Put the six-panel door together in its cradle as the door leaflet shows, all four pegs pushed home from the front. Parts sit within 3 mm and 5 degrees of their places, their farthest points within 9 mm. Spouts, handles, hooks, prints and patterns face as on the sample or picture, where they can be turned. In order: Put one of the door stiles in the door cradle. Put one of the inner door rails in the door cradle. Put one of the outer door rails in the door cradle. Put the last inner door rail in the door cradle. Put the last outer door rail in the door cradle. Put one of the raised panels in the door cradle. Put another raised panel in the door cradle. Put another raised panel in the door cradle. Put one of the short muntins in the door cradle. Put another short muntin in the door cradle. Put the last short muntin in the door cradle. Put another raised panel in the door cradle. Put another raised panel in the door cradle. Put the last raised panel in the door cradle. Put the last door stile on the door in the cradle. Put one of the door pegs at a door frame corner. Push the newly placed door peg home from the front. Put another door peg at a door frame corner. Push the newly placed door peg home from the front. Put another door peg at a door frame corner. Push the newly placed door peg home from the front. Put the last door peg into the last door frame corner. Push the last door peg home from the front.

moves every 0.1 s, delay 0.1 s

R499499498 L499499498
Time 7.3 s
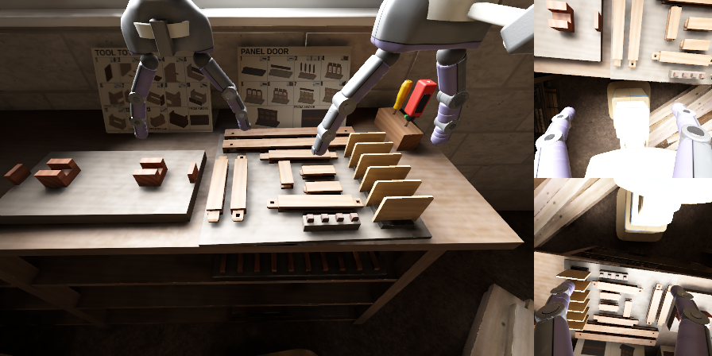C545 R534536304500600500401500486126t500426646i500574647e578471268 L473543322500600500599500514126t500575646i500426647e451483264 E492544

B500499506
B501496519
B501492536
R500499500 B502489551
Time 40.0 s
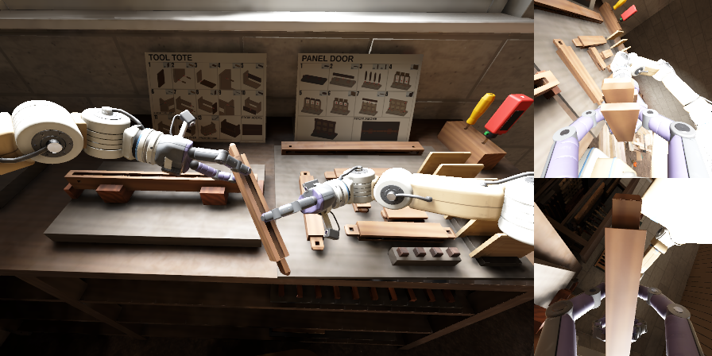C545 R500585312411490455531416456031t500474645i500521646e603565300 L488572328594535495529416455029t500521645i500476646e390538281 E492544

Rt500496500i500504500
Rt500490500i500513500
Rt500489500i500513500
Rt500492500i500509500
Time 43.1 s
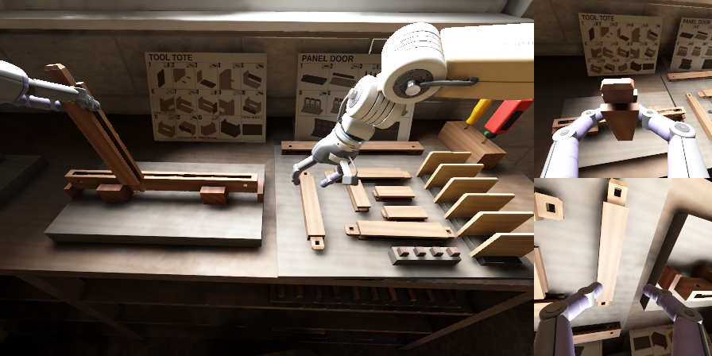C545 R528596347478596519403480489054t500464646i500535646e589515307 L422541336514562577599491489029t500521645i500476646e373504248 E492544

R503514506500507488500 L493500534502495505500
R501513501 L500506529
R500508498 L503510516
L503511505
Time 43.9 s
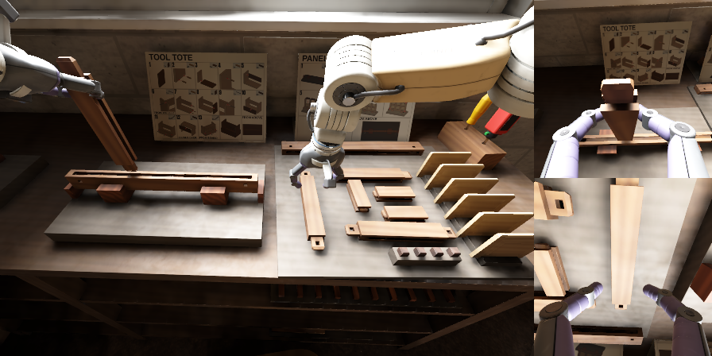C545 R530602350500598521400500500054t500464646i500535646e574516310 L417544351502560580600500497029t500521645i500476646e378504257 E492544

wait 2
R502499499 L502498499
hold
L502498499
hold
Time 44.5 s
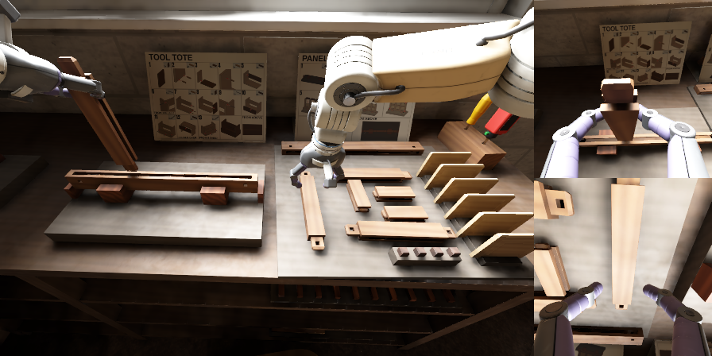C545 R530603350500598521400500500054t500464646i500535646e574516309 L417544352502560580600500497029t500521645i500476646e378504257 E492544

hold
R501506499 L502501498500500501500
R501515499 L503504498500499501500
R501523499 L503505498500499501500
R501526499501501500500 L503505499
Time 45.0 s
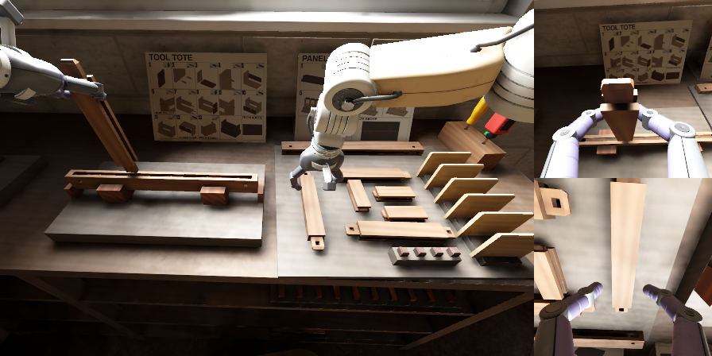C545 R530606350500598521400500500054t500464646i500535646e573518310 L418545351501560580600501498029t500521645i500476646e379504257 E492544

R501523498
R501516498500500500500
R501507499 L501498498
R501501499
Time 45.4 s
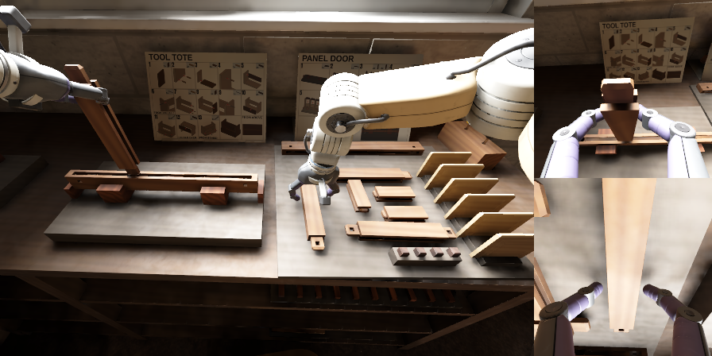C545 R530616350500598521400500500054t500464646i500535646e573525312 L418547351501560580600501498029t500521645i500476646e379504258 E492544

hold
hold
Rt500505500i500496501 Lt500469484
L501498498499500501500
Rt500505500i500495500
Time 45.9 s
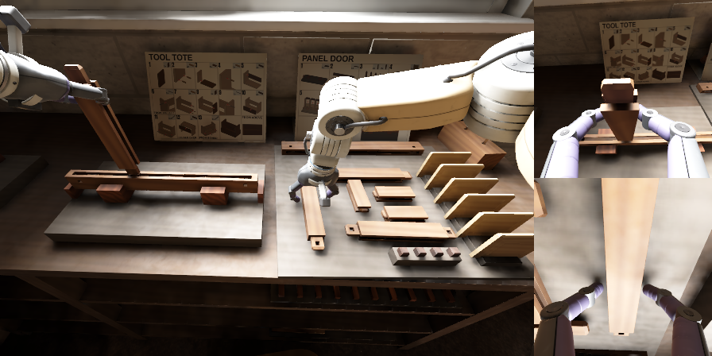C545 R530617350500598521400500500050t500467646i500534647e573525312 L418547351501560580600501498029t500521645i500476646e379504258 E492544

Rt500506500i500495500
Rt500506500i500495500 L501500499
Rt500506500i500495500 L501502499
Rt500506500i500495500 L501505499
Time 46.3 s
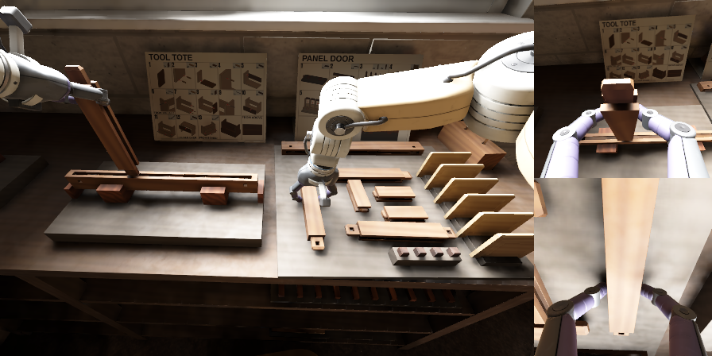C545 R530617350500598521400500500038t500474646i500528647e573525312 L418547351500561579600502498029t500521645i500476646e379504258 E492544

Rt500506498i500491498 L501508498
Rt500519493i500472490 L501514498
Rt500529486i500457478 L500517499
Rt500532483i500453472 L500517499
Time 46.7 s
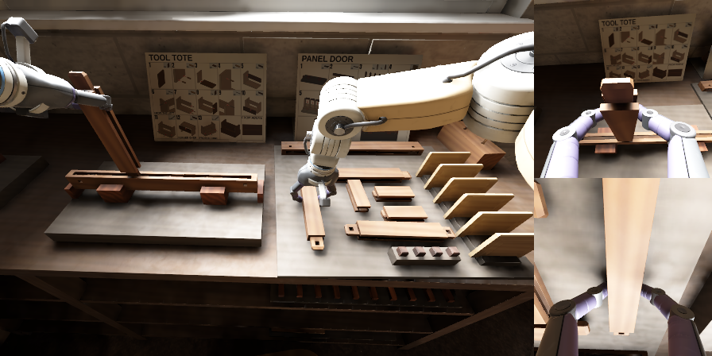C545 R530617350500598521400500500034t500476646i500527647e572525312 L418550352500560580600502498028t500521645i500476646e378506259 E492544

Rt500533483i500452472 L500516499
Rt500532484 L500514499
L500510498
L500508498
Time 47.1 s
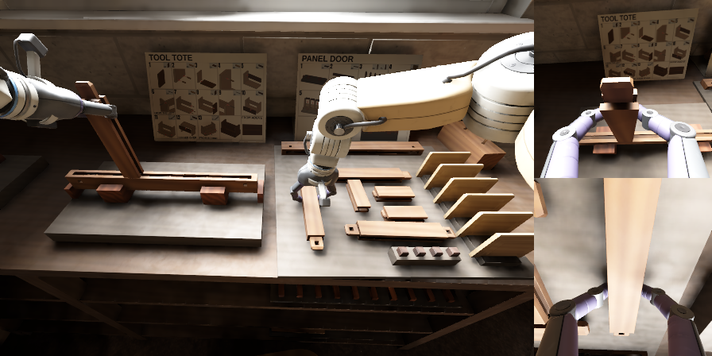C545 R530617350500598521400500500031t500478645i500526646e572525312 L418554352500560580600502498028t500521645i500476645e378508260 E492544

hold
L500504499
L500501499
L500501499
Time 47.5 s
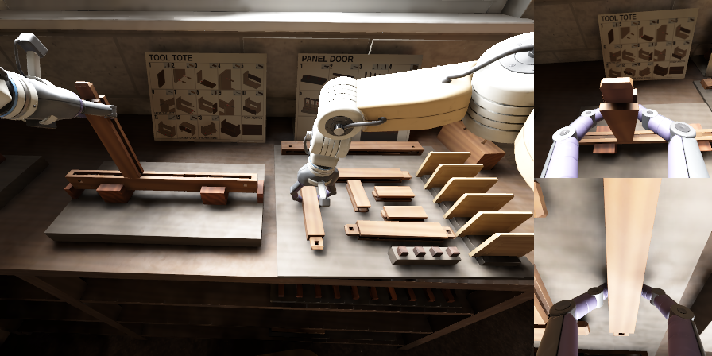C545 R530617351500598521400500500031t500478645i500526646e572525312 L418554352500560580600502498028t500521645i500476645e378508260 E492544

L500501498
hold
hold
R501492499 Lt500475489i500536483
R500483499 L501500499t500491497i500514496
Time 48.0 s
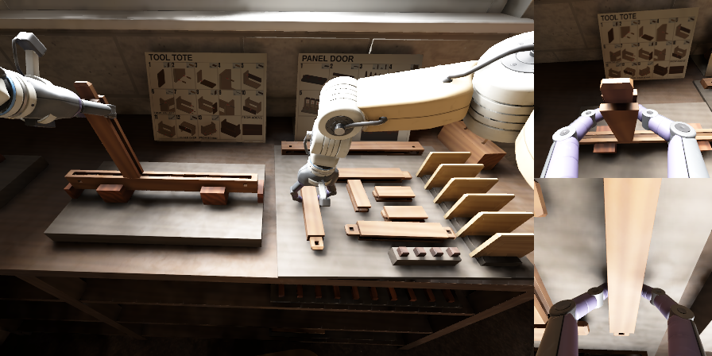C545 R530617350500598521400500500031t500478645i500526646e572525312 L418554351500560580600502498028t500521645i500476646e378508260 E492544

R500469498e499479495 L501499498t500501500i500499500
R498460497497502502500 L501499498t500503500i500498500
R490461492489509506500 Lt500505500i500496500
R483470486480515510500e487493498 L501498498t500519500i500484500
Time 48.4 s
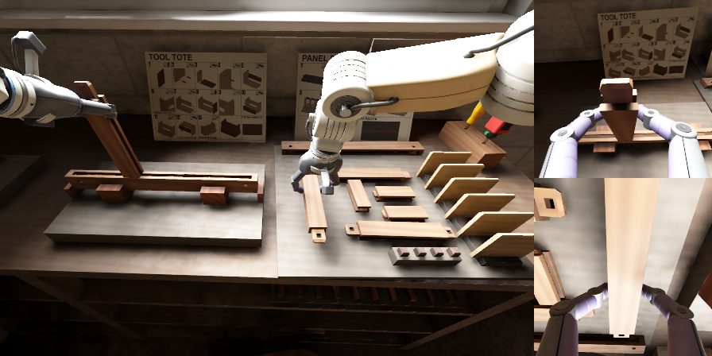C545 R529605350499598520400499501031t500478645i500526646e573517310 L418554351500561579600502498034t500523645i500473646e378507259 E492544

R479476483476518513500e483496499 L501494494t500520501i500482500
R478479483475520514500e483500500 L501489487t500513501i500488500
R478481482474520514500e485505501 L502482477i500497500
R478482481474520514500e489510503 L505478471500502500500e496489483
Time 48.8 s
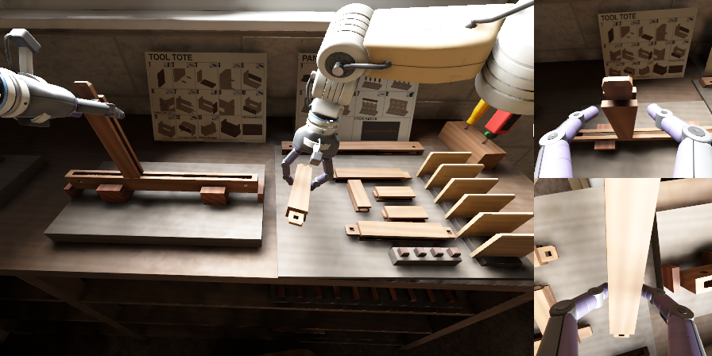C545 R520594343483598489405487529031t500478645i500526646e568515309 L418552349500561579600502498068t500542646i500457646e377506258 E492544

R478482481474520514500e496514504 L516483472500510498500e491496482
R478483481474520515500e506517505 L529490476500518496500
R478484481474520515500 L542495478500526495500
R479484480475519514500 L550497478501531493500
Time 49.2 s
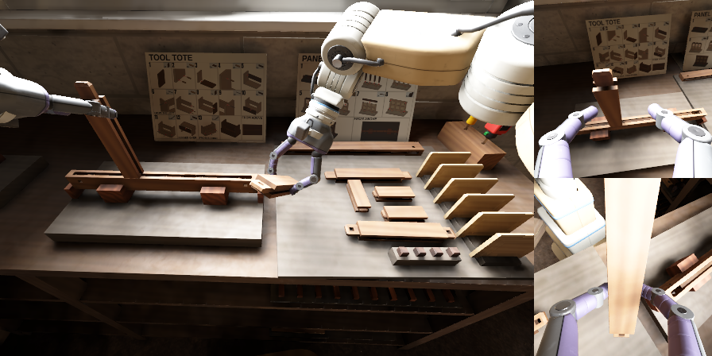C545 R511587336460585465420486558031t500478645i500526646e568520311 L423546339509560579599500488068t500542646i500458646e373505250 E492544

R479484479475519514500e534536505 L554498477501534492500
R479484479475519514500 L555497476501536492500
R481484481476519514500 L557497476501537492500
R484486484480516512500 L555497478501535492500e504511518
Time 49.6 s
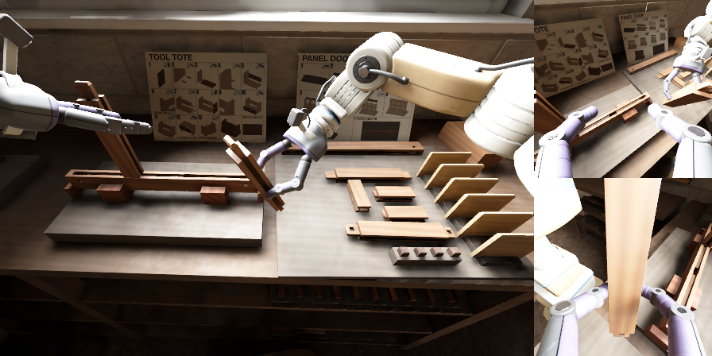C545 R499579326430554453445501583031t500478645i500526646e582535312 L448545328554556563580490440068t500542646i500458646e369513248 E492544

R489490489486512509500 L551499481501531492500e509507523
R493493493491508506500 L544501485501525493500
R497496496 L532503492501516496500
L520504499
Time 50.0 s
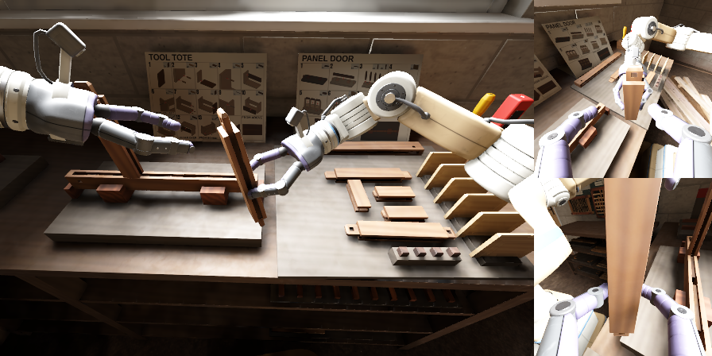C545 R492574322416534458460515591031t500478645i500526646e590552309 L470545319581549533545485412068t500542646i500458646e372516256 E492544

R500499498500500501500 L509503500
L503500499
R501498498
hold
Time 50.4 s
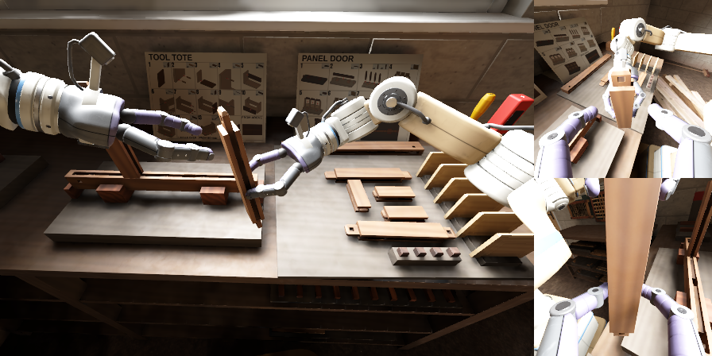C545 R492574322415533458461515591031t500478645i500526646e590553309 L475547319583548529540485409068t500542646i500458646e374517260 E492544

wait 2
L500499499
L500500499
hold
Rt500531485i500452471 L500499499
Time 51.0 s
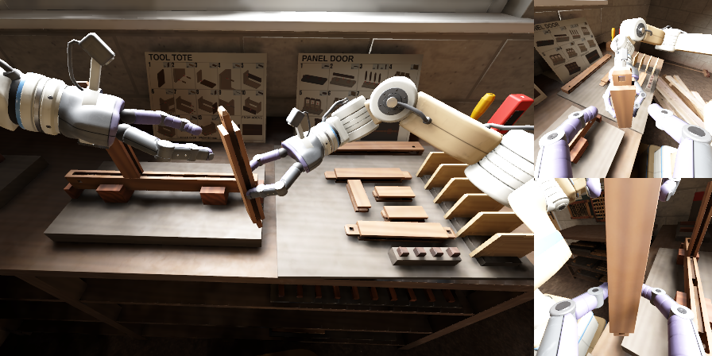C545 R492574322415533458461515591031t500478645i500526646e591553309 L475547319583548529540485409068t500542646i500458646e374517260 E492544

hold
hold
L506501500t500495500i500505500
L512503502
L520507505500500499500t500495500i500505500
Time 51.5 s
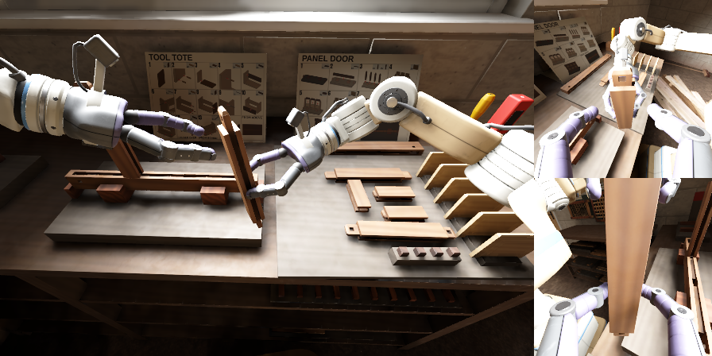C545 R492574322415533458461515591031t500478645i500526646e591553309 L476548319583548528540485409063t500540646i500460646e374517261 E492544

L526510507t500495500i500505500
L523510506t500495500i500505500
L515506503t500495500i500505500
L507502501t500495500i500505500
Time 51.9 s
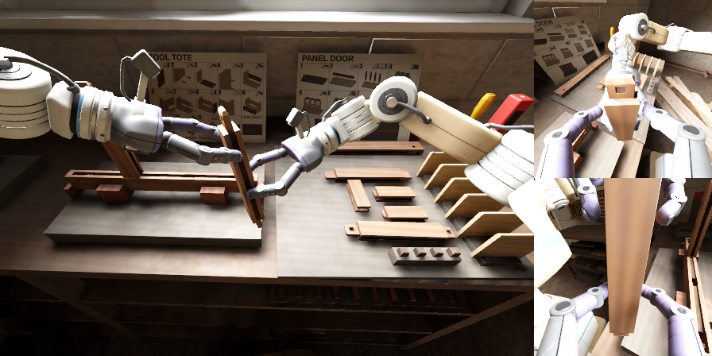C545 R492574322415533458461515591031t500478645i500526646e590553309 L485552322584547528539484409053t500534646i500465646e380518268 E492544

Lt500495500i500505500
L500499498t500495500i500505500
Lt500495500i500505500
Lt500495500i500505500
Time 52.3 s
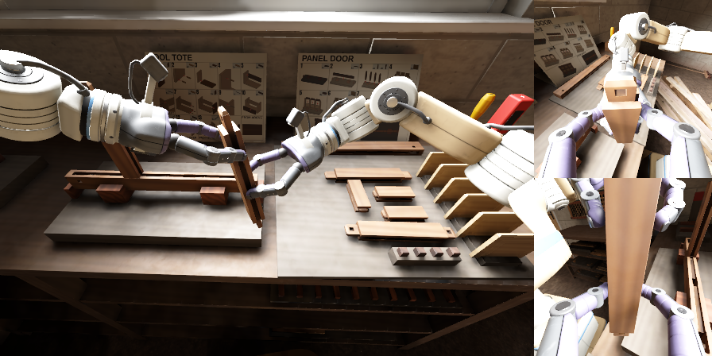C545 R492574322415533458461515591031t500478645i500526646e591553309 L486553322584547528539484409040t500528646i500471647e381518270 E492544

Lt500495500i500505500
Lt500494498i500509498
Lt500481493i500528490
Lt500470486i500543478
Lt500468483i500547473
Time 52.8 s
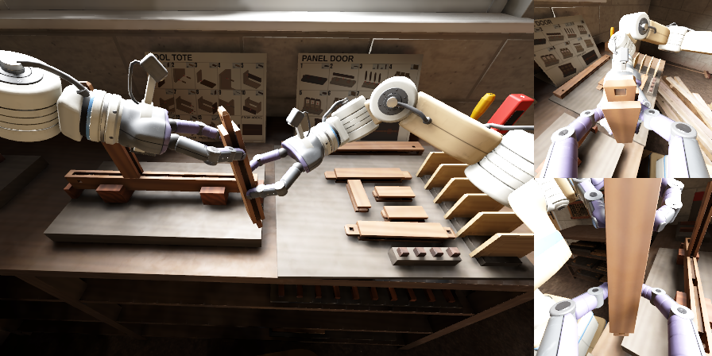C545 R492574322415533458461515591031t500478645i500526646e591553309 L486553322584547528540484409033t500524646i500474647e381518270 E492544

Lt500467483i500547472
Lt500468484
E502499
E519493
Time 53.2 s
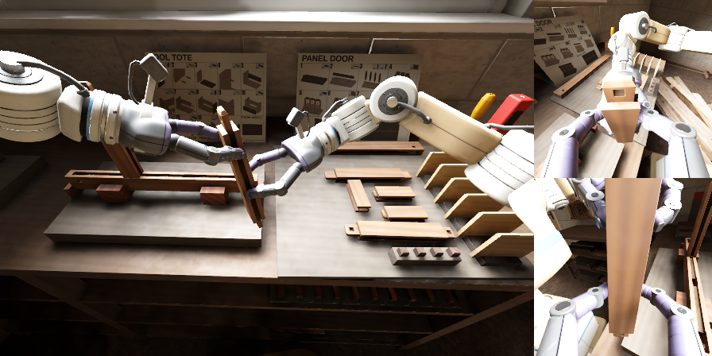C545 R492574322415533458461515591031t500478645i500526646e591553309 L486553322584547529540484410031t500522645i500474646e381518270 E492544

E547483
E577473
E593467
E589468
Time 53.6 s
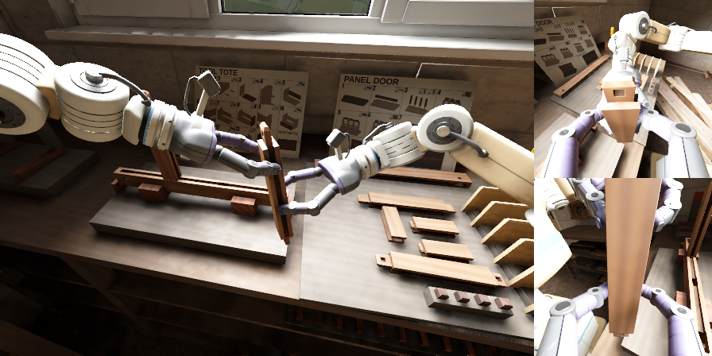C540 R512575320408533477481515597031t500478645i500526646e605554287 L506554322588547510520485403031t500522645i500474646e392520293 E504540

E563477
hold
hold
hold
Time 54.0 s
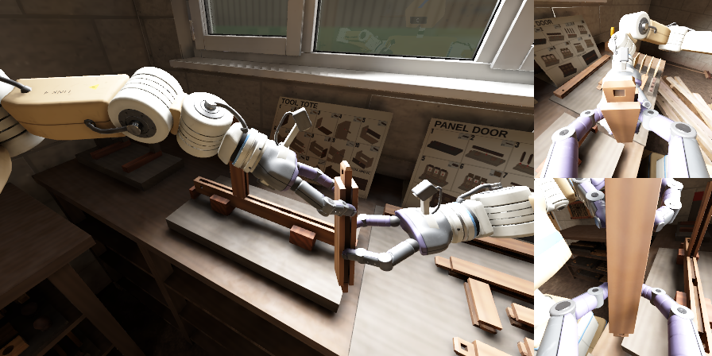C535 R535577313406533502507515599031t500478645i500526646e617556257 L531556317587547487494485401031t500522645i500474646e413522318 E520535

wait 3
Rt500528488i500455475
Rt500513496i500477492
Rt500499500i500500501
Rt500498500i500502500
Rt500496500i500504500
Rt500491500i500508499
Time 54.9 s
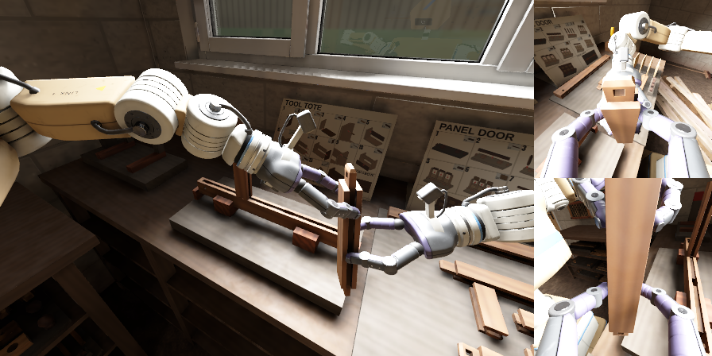C535 R536577313406533502508515599036t500475646i500528647e617556256 L531556316587547486493484401031t500522645i500474646e414522319 E520534

Rt500489500i500508499
Rt500493500i500504500
Rt500498500
Ri500499500
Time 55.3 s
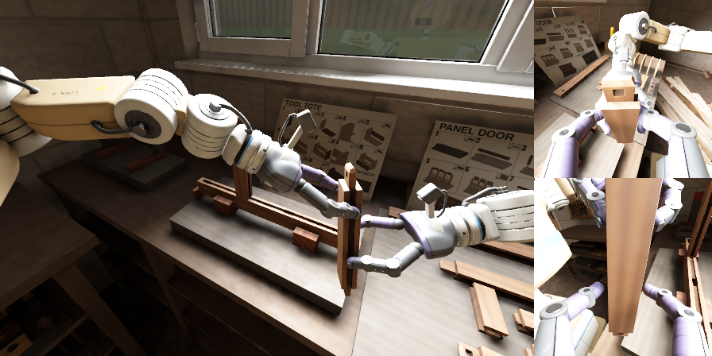C535 R536577313406533502508515599053t500465646i500535646e617556256 L531556316587547486493484401031t500522645i500474646e414522319 E520534

Ri500499500
R503498498
R509496498
R519493499
R527491499500501499500
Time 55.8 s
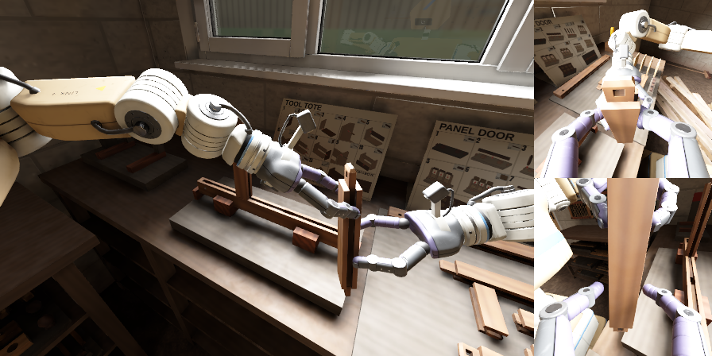C535 R538577313406533502508515599052t500466646i500534646e618556255 L531556316587547486493484402031t500522645i500474646e414522319 E520534

R527497506500504495500 L496498502500498500500
R521509514500509489500 L490497506501496501500
R515521523500514483500 L478494514501492501500
R514528530501517479500 L466493521501488502500
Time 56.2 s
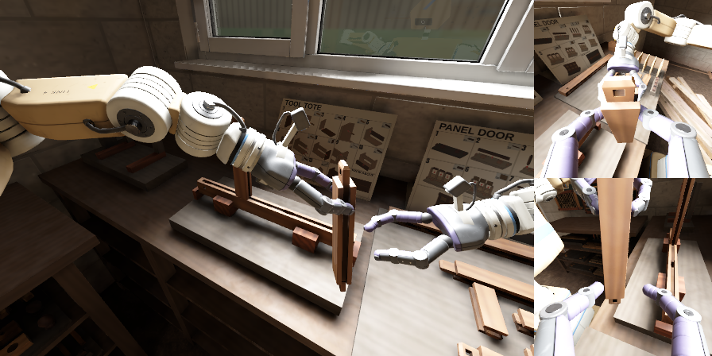C535 R550579318410543511519513597052t500466646i500534646e620550254 L528556319587548490497485401031t500522645i500474646e411522318 E520534

R511529531501518479500 L456491528501484503500e466495482
R510527528501517481500 L450490533501482503500t500469485i500548471e464495478
R508520520501513485500 L449490534501481504500
R505512513501508490500 L448490535501480504500
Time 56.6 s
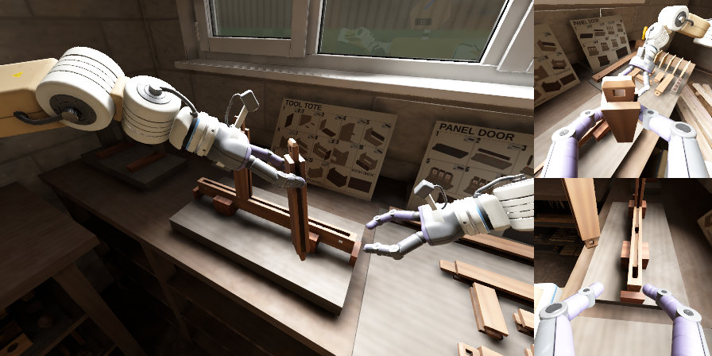C535 R556592331431566531544504590052t500466646i500534646e618549256 L509553333585551512522487403031t500522645i500474646e397520311 E520534

R502505506501504494500 L449489534502481504500
R501501501 L450489535502481504500
R500499499500501500500 L449490535501480504500
L449490535501479504500
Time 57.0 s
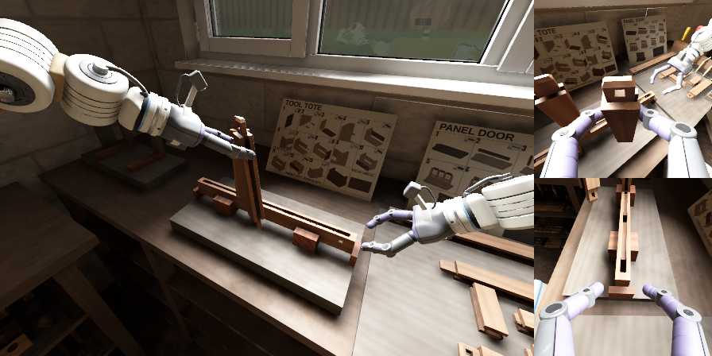C535 R557595334438570535549499587052t500466646i500534646e617548258 L486549349575554537550490414031t500522645i500474646e385522302 E520534

R500499498 L450489535502480504500
L450489535502480505500e496495493
L451489535501480505500e499493496
L453489535501481504500e501494499
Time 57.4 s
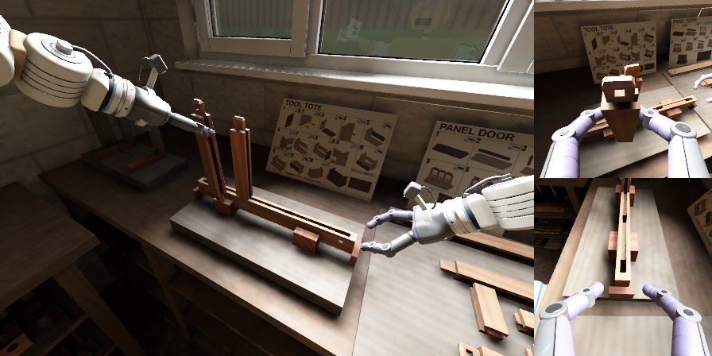C535 R557595334438570535549500587052t500466646i500534646e617549257 L463545366558557558573495432031t500522645i500474646e380523296 E520534

L464492537502483503500
L479495540502487503500
L497500539501492503500
L511504533
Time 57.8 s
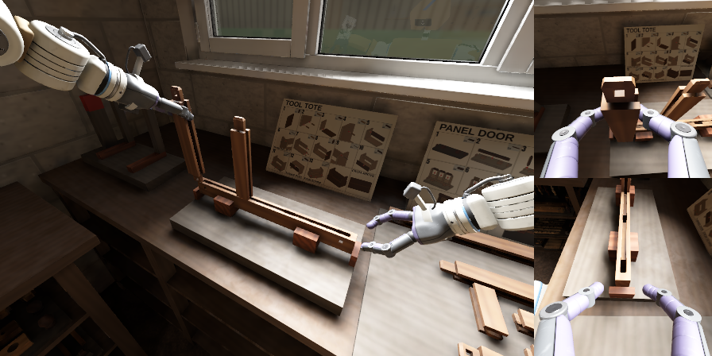C535 R557595334438570535549500587052t500466646i500534646e617549257 L450543383542558569586499449031t500522645i500474646e383520298 E520534

L513508523
L508511510
L503508501
L501502498
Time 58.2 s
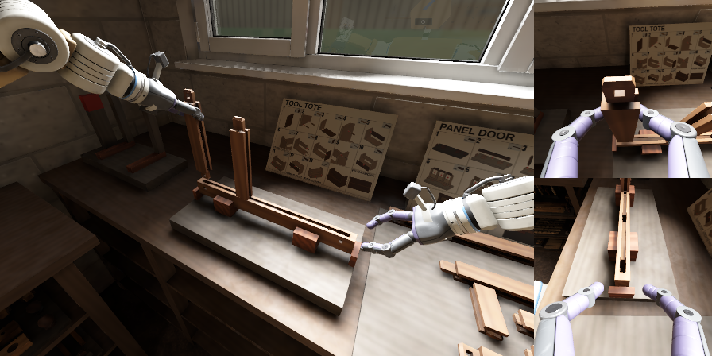C535 R557595334438570535549500587052t500466646i500534646e617549257 L453548391540559570587500450031t500522645i500474646e388519303 E520534

hold
hold
hold
hold
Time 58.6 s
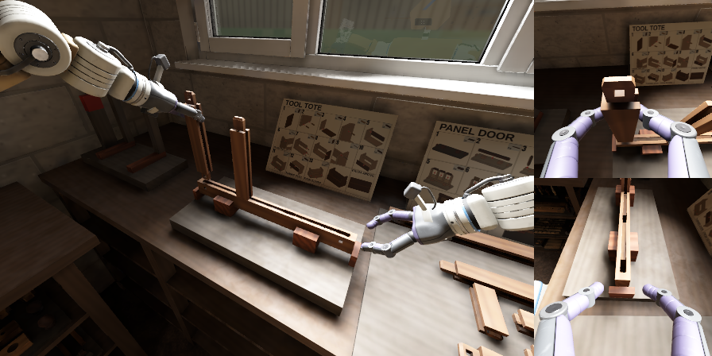C535 R557595334438570535549500587052t500466646i500534646e617549257 L453548392540559570587500450031t500522645i500474646e388520303 E520534

L502498498
hold
L501497498
hold
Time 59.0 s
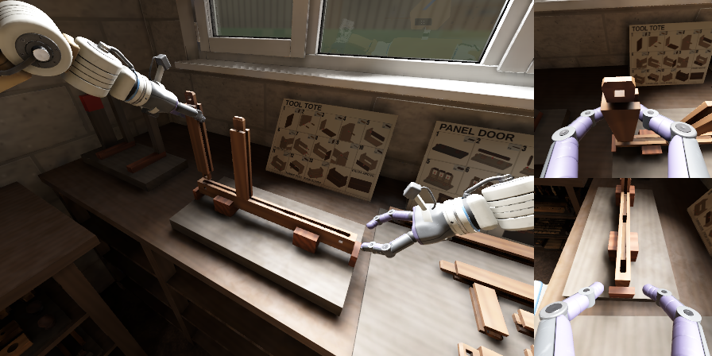C535 R557595334438570535549500587052t500466646i500534646e617549257 L453548392540558570587500450031t500522645i500474646e388520304 E520534

hold
R497502500t500502500i500498500 L502501498500499500500
R494507502t500511500i500488500 L502504498500499501500
R489512505t500511500 L502505498
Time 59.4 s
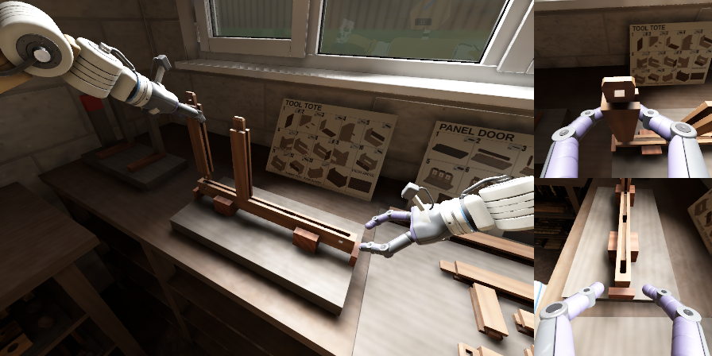C535 R556596335438570535549500587050t500467646i500533647e617549258 L454549392540559571587500451031t500522645i500474646e389520304 E520534

R486515507t500511500i500488500 L501504498499500501500
R488513506t500502500i500496499 L501502498
R492509503t500513496i500481493
Rt500504500i500495500 Lt500470486
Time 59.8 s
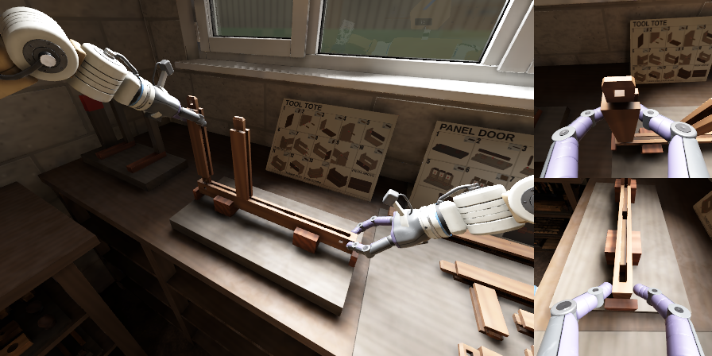C535 R551602338438570535549500587027t500478646i500521646e612552261 L454551391539560570587501451031t500522645i500474646e389520304 E520534

Rt500501500i500500501
Rt500513495i500481493 L500498498
R500500499t500525488i500464480
Rt500529485i500459475
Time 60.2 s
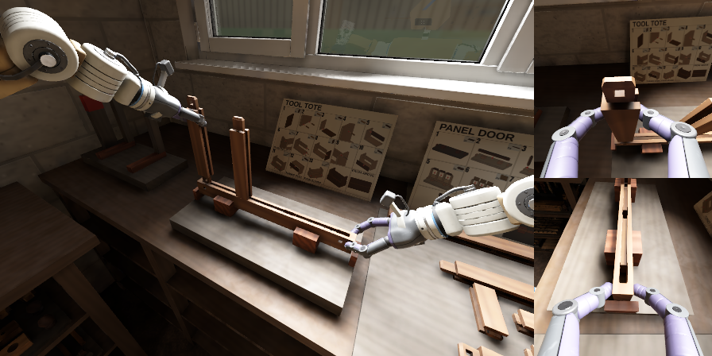C535 R550603338438570535549500587021t500481645i500518646e612553261 L454551391539560570587501451031t500522645i500474646e389520304 E520534

Rt500527486i500462477
Rt500528486i500461477
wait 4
L500498498501500500500
hold
L500500499
L501502499
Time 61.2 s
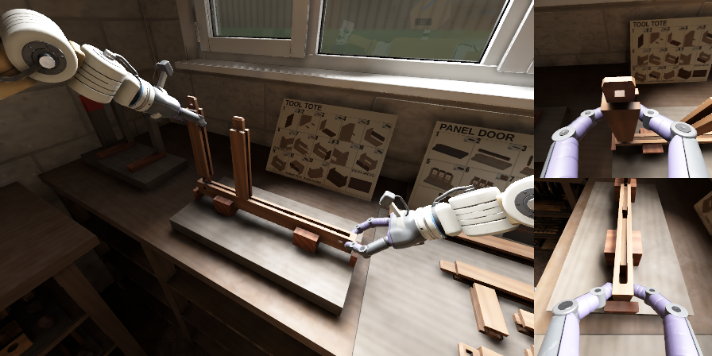C535 R550603338438570535549500587019t500481645i500517645e612553261 L454551391539559571587501451031t500522645i500474646e389520304 E520534

L501505498
Rt500527487i500462478 L500508497
L500513498
L500518499
